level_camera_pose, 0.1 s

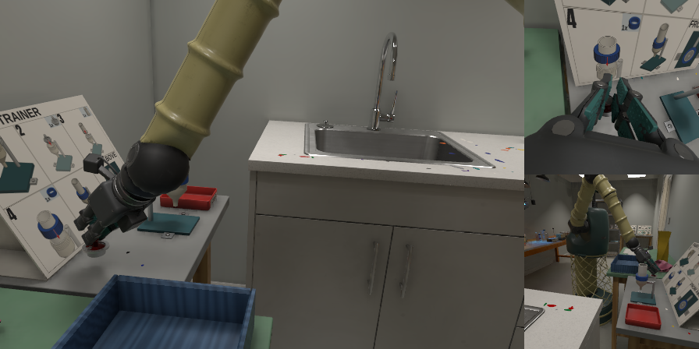R -288 319 638, -64 66 41, 55 1 84, 11. Camera 404, 1 31 95, 100 -4 0
R428580409436566541555501584011

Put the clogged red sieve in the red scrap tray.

R431574409437566541555501583000
